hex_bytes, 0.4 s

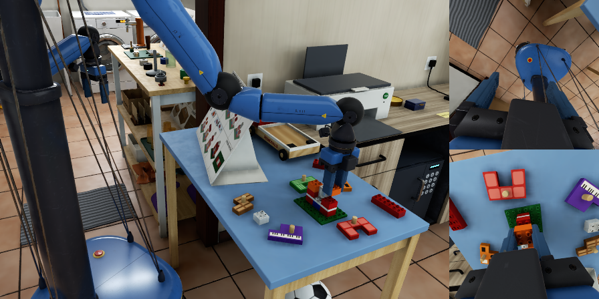R 318 537 844, 0 100 -1, -89 0 -46, 31. L -473 458 1318, 0 100 0, 80 0 -60, 94. Base. Camera 631, 1 45 89, 100 -3 0

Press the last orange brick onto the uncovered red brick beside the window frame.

7FB7F2836800800800C5E800800800800800800000800800800
